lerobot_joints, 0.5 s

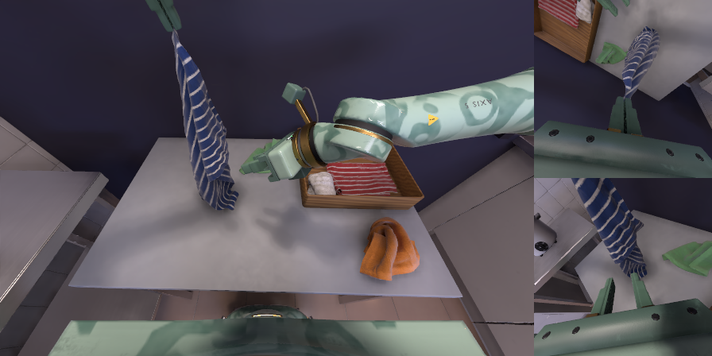R joints 110 37 -101 133 -133 45 52, 404 28 1065, 31 71 -63, 81 -54 -21, 30. L joints 134 34 -84 95 145 -121 -60, 494 142 1279, 40 -6 -92, -23 96 -16, 1. Torso joints 311. Base. Head 0 52. Camera 152 0 1339, 62 0 -79, 0 -100 0
{"right_j1.pos": 110.4, "right_j2.pos": 37.0, "right_j3.pos": -101.1, "right_j4.pos": 133.0, "right_j5.pos": -133.3, "right_j6.pos": 45.5, "right_j7.pos": 52.0, "right_grip.pos": 27, "left_j1.pos": 133.7, "left_j2.pos": 33.8, "left_j3.pos": -84.4, "left_j4.pos": 94.9, "left_j5.pos": 144.6, "left_j6.pos": -121.3, "left_j7.pos": -59.6, "left_grip.pos": 1, "t1.pos": 310.8, "forward.pos": 0.0, "left.pos": 0.0, "turn_left.pos": 0.0, "pan.pos": 0.0, "tilt.pos": 52.0}

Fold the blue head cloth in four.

{"right_j1.pos": 111.3, "right_j2.pos": 43.1, "right_j3.pos": -104.8, "right_j4.pos": 137.8, "right_j5.pos": -137.5, "right_j6.pos": 40.0, "right_j7.pos": 41.1, "right_grip.pos": 27, "left_j1.pos": 130.6, "left_j2.pos": 31.4, "left_j3.pos": -80.7, "left_j4.pos": 93.2, "left_j5.pos": 144.6, "left_j6.pos": -126.9, "left_j7.pos": -75.1, "left_grip.pos": 0, "t1.pos": 310.6, "forward.pos": 0.0, "left.pos": -0.1, "turn_left.pos": 0.0, "pan.pos": 0.1, "tilt.pos": 52.0}
